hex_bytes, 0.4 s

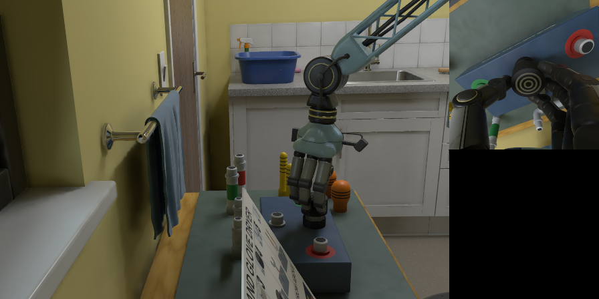R 191 427 1010, -8 100 -3, -51 -7 -86, 51, tips 0 -31 175, 30 31 178, 0 43 178, -30 17 177. Camera 577, -1 29 96, 100 3 0

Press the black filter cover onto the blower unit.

8107EF904800800800C3A800800800800800800800800800800800800
